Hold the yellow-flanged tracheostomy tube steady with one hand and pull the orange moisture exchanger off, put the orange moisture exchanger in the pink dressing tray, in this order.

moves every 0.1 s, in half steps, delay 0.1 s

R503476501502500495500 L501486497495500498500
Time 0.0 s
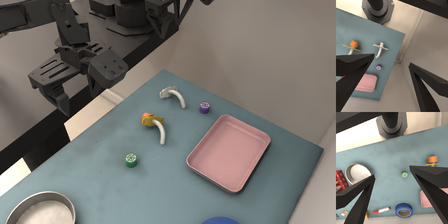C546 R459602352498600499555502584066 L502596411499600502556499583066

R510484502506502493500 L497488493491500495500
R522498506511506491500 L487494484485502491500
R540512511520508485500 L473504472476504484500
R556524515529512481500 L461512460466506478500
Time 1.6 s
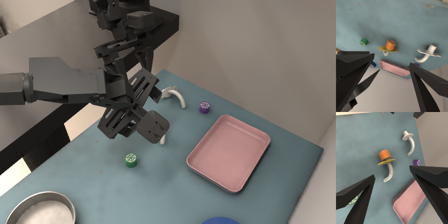C546 R491621365538579548558439554066 L483618387535576446566520572066

R523502503512506488500 L491514480488508488500
L492506486
R511488495
hold
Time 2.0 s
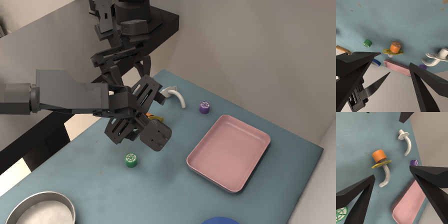C546 R494624366543574552556433549066 L482622384538571440570520568066

R508482494503502497470 L497494497497502499500
R514490496505504496500
R524502496506504493500
R533514501505506491500
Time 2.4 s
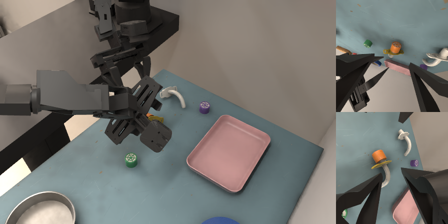C546 R494625366543574552557433548036 L482622384538571440571520568066

R535514511
R534506518
R528498520
R520490522
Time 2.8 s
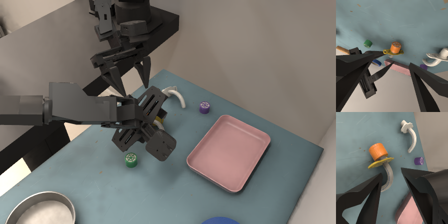C546 R498632367544573552557432546036 L482622384538571440571520568066

hold
hold
hold
R511468510504500494464
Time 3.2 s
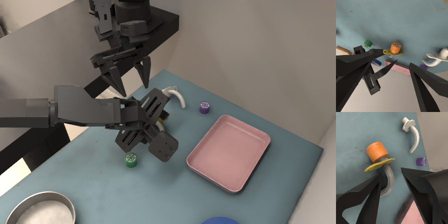C546 R498634368544573552557432546036 L482622384538571440571520568066

hold
hold
hold
hold
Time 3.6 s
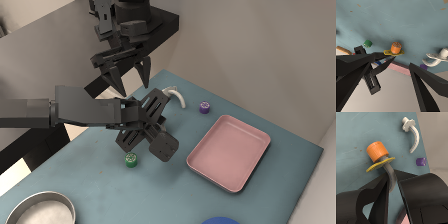C546 R499634368544573552557432546010 L482622384538571440571520568066

R509452507506500493500
R509428501512498493500
R508420499522498495500
R507422495531496495500
R509434490536498498500
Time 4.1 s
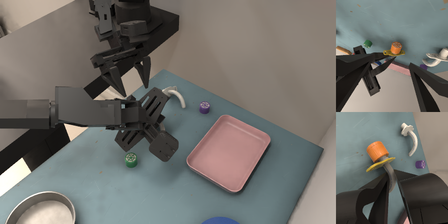C546 R498633369542571557558431544010 L482622384538571440571520568066

R508450488532500499500
R508458492525500498500
hold
hold
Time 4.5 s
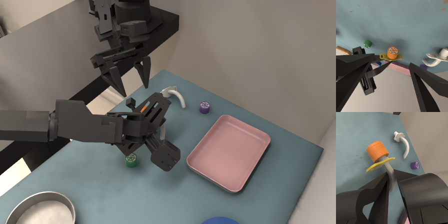C546 R498630368540562567558426534010 L482622384538571440571520568066

hold
L499492494498500501482
L511496480496498502500
L523502462495496504500
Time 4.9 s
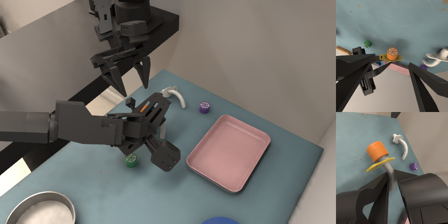C546 R498630368540561568558426532010 L482622384538571440570520568050

L535508446493494505500
L544514440493492505500
L538518447493494505500
L529518455
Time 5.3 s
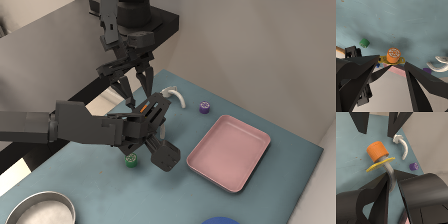C546 R498630368540561568558426532010 L487627378538572442568522570048

L520514465494498502500
L514508472
hold
L505490482
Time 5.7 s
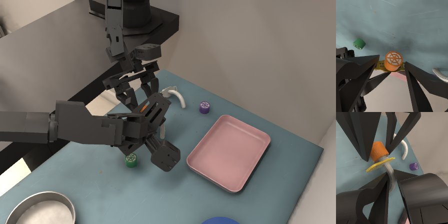C546 R498630368540561568558426532010 L489631375537572442567523571048

hold
hold
L505482487496498500460
L505482487496498500460
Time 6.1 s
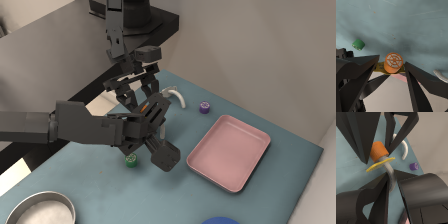C546 R498630368540561568558426532010 L489632375537572442567523571048

L505482487496498500460
L503482488495500498490
R507474495 L502484488497500497490
R517470473502506495500 L492488491507500491490
R526464450501510493500 L478494494520500481500
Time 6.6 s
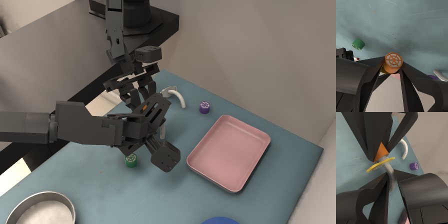C546 R498630368540561568558426532010 L490632374537572442567523571027

R532462443501512493500 L468498503530498474500
R534460437 L463502510534496472500
L460502513535496474500
L460502513535496474500
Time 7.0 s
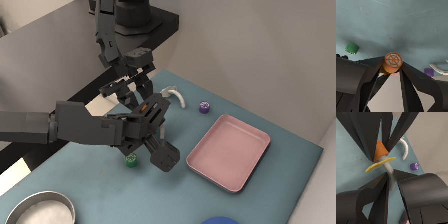C546 R497630369540561569559426532010 L489632375548574453567504574027

L464502511536496473500
L466500508533496475500
L471494508512500493500
L473488507489502509500
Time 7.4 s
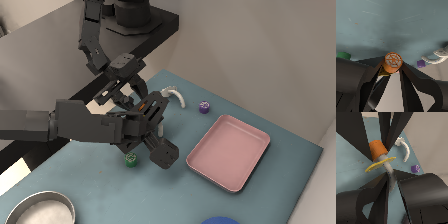C546 R496631370538561569559426533010 L488633377561573470563479575027

L475486507473506523500
L476486506463508531500
L476486504461510532500
L480484500461510532500
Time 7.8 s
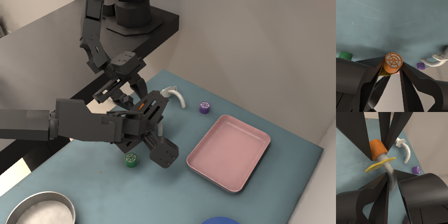C546 R496631370538562569558426534010 L487633378556574463564489576027

L494476496461510530500
L502472495462508527500
L502474495472508521500
hold
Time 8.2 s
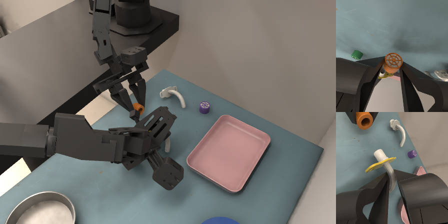C546 R501631359544562566560426529010 L484634379541575448567515573027

L499474494489504505500
hold
hold
R505446515496500486500 L516458506496500500500
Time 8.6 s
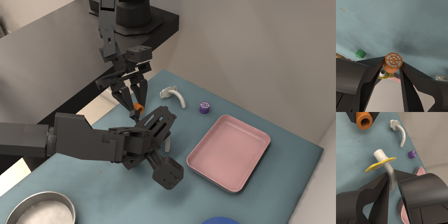C546 R501631359544562566560426529010 L483635379535574443568522570027

R501438522490502482500 L533442516497498499500
R494436531483502477500 L563420519499498498500
R493430540477502473500 L591412515499496498500
R493438544475502472500 L614428501502496499500
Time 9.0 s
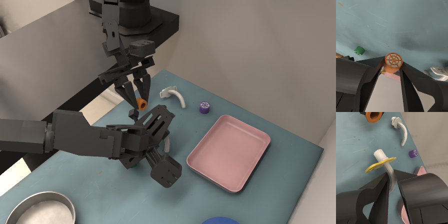C546 R501631360546564562559426532010 L487630381536575444569519570027

R492444543472502471500 L627450487503494501500
R495450539472504471500 L634462468503494501500
R496454532473504472500 L638468460503494501500
R498472525480502478500 L633474449504494500500
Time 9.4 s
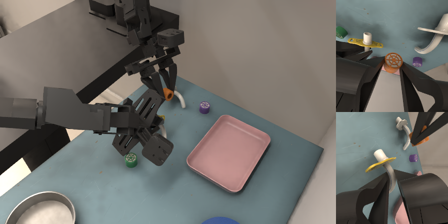C546 R498631365554568551552426544010 L505624382537577448570514571027

R498490516485500485500 L625472437504494500500
R501492508 L607474415504496500500
R506488504 L587476395504498500500
L564480376504500500500
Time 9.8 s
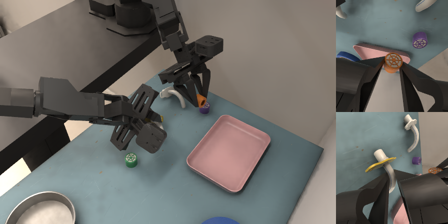C546 R497634368558569543547428551010 L524623374538580454569509572027

L546484369504500498500
L541490384504500498500
L538496405
L535502435501500497500
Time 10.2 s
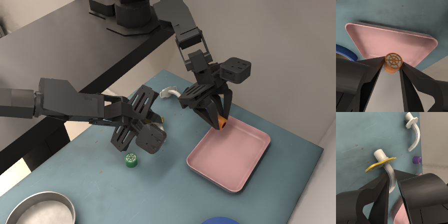C546 R498634367559569542547428551010 L534624357538583458568506573027

L533504460
L527496477
hold
hold
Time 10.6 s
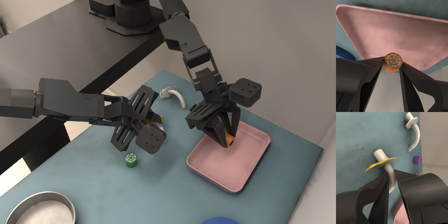C546 R497634367559569542547428551010 L537629349538584461568503573027

hold
R503480507500498496511 L508496494495500498500
L507518497497500499500
L508530499497498499500
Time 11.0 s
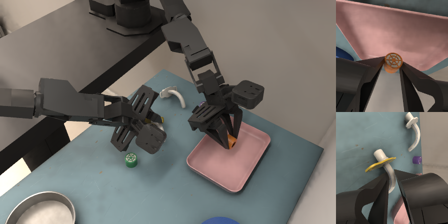C546 R497634367559569542547428551020 L538630349538584461568503573027

L509532501
L508520499
L508508499
L508498499
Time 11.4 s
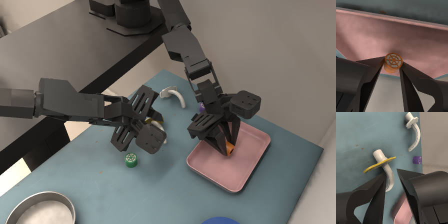C546 R497634367559569542547428551021 L538637349538584461568503573027

hold
hold
L504464489492500497500
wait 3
R505480507500498496513 L503466492495500498517
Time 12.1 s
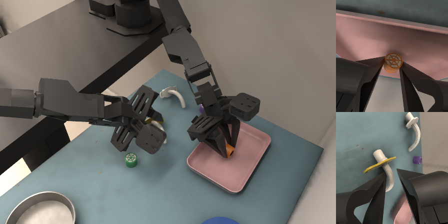C546 R497634367559569542547428551021 L538637349538584461568503573027

hold
hold
R505478507 L504464489
hold
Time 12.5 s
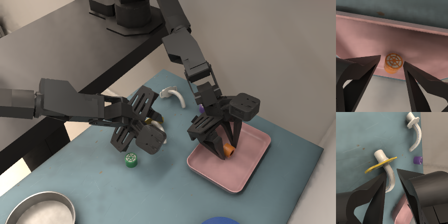C546 R497635367558569542547429551021 L538638349538584461568503573044

hold
R505474507
R504456500503500492500 L502452490
R502434495504500489500 L498438494492500497500
R496416486 L491424499489500496500
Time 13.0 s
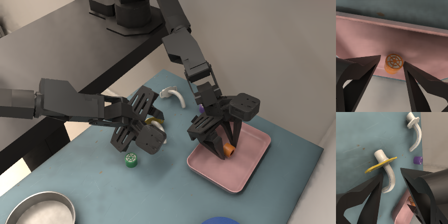C546 R497635367558569542547429552034 L538638349538584461568503574044

R493396479505502487500 L485410505
R485382471506504489500 L476388506489502496500
R476376465 L471374508
R474374465 L469368509
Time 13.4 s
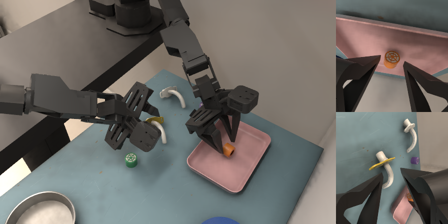C546 R494630366558569543547428551034 L537633352538584461567503574044

R474376470 L472374510
R482398479 L479396507492504497500
R492422486 L486422504
L493440499
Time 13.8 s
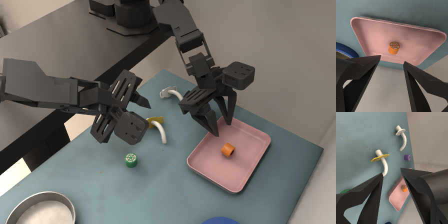C546 R489617362559568543547427551034 L532620354538584461568503573044

R503450492
hold
hold
hold
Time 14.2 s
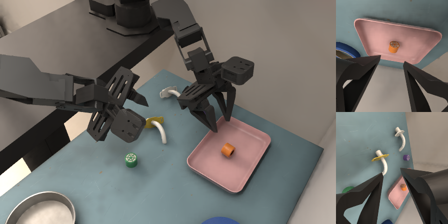C546 R488617362559568543547428551034 L532620355537584461568503573044

hold
hold
hold
hold
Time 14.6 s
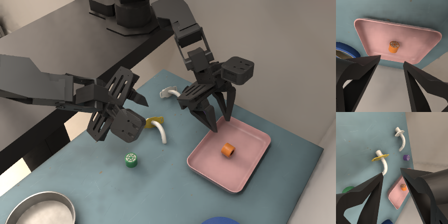C546 R488617362559568543547428551034 L532620355537584461568503573044

hold
hold
hold
hold
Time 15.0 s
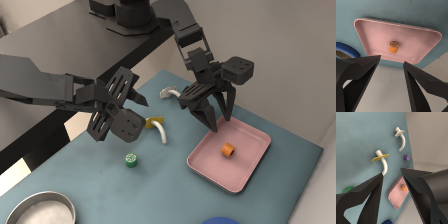C546 R488617362559568543547428551034 L532620355537584461568503573044

done
